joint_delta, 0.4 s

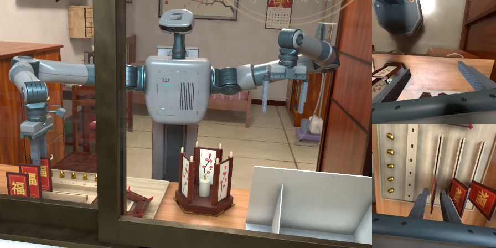R joints 109 67 -111 98 -83 85 -49, 568 -487 124, 0 0 -100, 98 -20 0, 32. L joints 132 64 -105 115 -64 103 -129, 463 377 322, 0 0 -100, 0 100 0, 128. Torso joints 640. Base. Camera 1818 -69 655, -96 6 -28, 5 100 4

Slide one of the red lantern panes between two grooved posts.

R499499500502499499503500 B500500500
